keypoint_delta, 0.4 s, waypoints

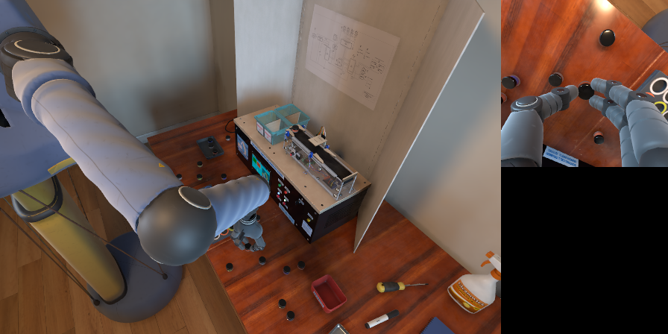R -2 998 564, 1 100 0, -87 1 49, 18, tips 0 -21 176, 15 19 178, -15 19 178. Base. Camera 1077, 0 71 71, 100 -1 0

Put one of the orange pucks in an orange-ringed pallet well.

R431501568486501511508500490t500505498i500495499m500495498 B500500500
